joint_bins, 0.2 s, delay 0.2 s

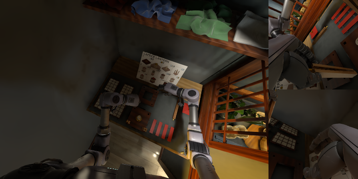R joints 11 19 76 -104 71 105, 499 -177 239, 11 35 -93, 47 81 36, 42, tips 15 18 124, 23 76 126, 5 75 126, -11 40 66, -27 37 60. L joints -4 -8 115 -147 93 80, 387 30 277, 41 -5 -91, 13 99 0, 16, tips 15 -29 124, 22 -60 125, 5 -60 126, -12 -43 55, -28 -40 51. Torso joints 712. Base. Camera 215 7 949, 36 5 -93, 13 -99 0

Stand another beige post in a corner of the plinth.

112 148 137 127 118 101 111 128 128 128 128 128 128 128 128 128 128 128 128 128 128 128 128 127 125 127 129 126 3 128 128 128 128 128 128 128 128 128 128 128 128 128 128 128 128 128 128 128
